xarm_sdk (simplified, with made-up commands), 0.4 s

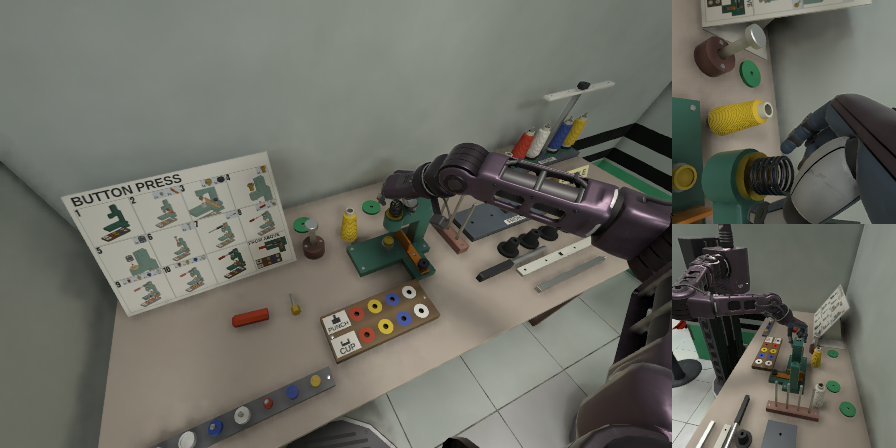R 539 -207 177, 31 -20 -93, 55 84 0, 31, tips 12 9 105, 12 69 106, 5 36 61, -8 34 54, -18 34 47. Base. Camera 129 -14 602, 66 -9 -75, -14 -99 0
arm.set_servo_cartesian([538.7, -207.0, 177.4, -180.0, 21.8, 146.7])
arm.set_gripper_position(325)
arm.move_thumb(12.3, 9.2, 104.7)
arm.move_index(12.1, 69.1, 105.6)
arm.move_middle(5.2, 36.2, 61.0)
arm.move_ring(-8.0, 33.7, 53.7)
arm.move_little(-18.2, 33.6, 47.4)
base.move(0.0, 0.0, 0.0)

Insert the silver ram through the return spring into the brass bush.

arm.set_servo_cartesian([531.1, -197.3, 191.6, -180.0, 21.8, 146.9])
arm.set_gripper_position(328)
arm.move_thumb(12.4, 9.2, 104.7)
arm.move_index(12.1, 69.0, 105.7)
arm.move_middle(5.2, 36.2, 62.1)
arm.move_ring(-8.0, 33.7, 55.2)
arm.move_little(-18.2, 32.5, 50.3)
